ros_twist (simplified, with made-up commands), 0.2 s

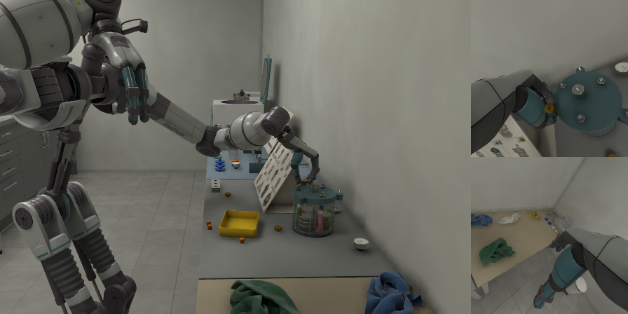R 460 -386 1298, -1 1 -100, 75 -66 -1, 119, tips 21 -14 152, 30 130 154, 6 130 155. L 752 326 968, -1 1 -100, -82 -58 0, 21, tips 22 -37 153, 33 -78 155, 9 -79 155. Base. Camera 953 -1177 1417, -29 93 -24, 95 30 1

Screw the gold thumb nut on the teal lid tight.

right_twist: {linear: {x: 0.000, y: 0.000, z: 0.000}, angular: {x: 0.00, y: 0.00, z: 0.00}}
right_gripper: {position: 0.119}
right_thumb: {thumb_x: 0.000, thumb_y: 0.000, thumb_z: 0.000}
right_index: {index_x: 0.000, index_y: 0.000, index_z: 0.000}
right_middle: {middle_x: 0.000, middle_y: 0.000, middle_z: 0.000}
left_twist: {linear: {x: -0.007, y: 0.001, z: -0.003}, angular: {x: 0.01, y: -0.04, z: -2.07}}
left_gripper: {position: 0.019}
left_thumb: {thumb_x: 0.000, thumb_y: 0.000, thumb_z: 0.000}
left_index: {index_x: 0.005, index_y: 0.001, index_z: 0.000}
left_middle: {middle_x: 0.000, middle_y: 0.000, middle_z: 0.000}
cmd_vel: {linear: {x: 0.000, y: 0.000}, angular: {z: 0.00}}
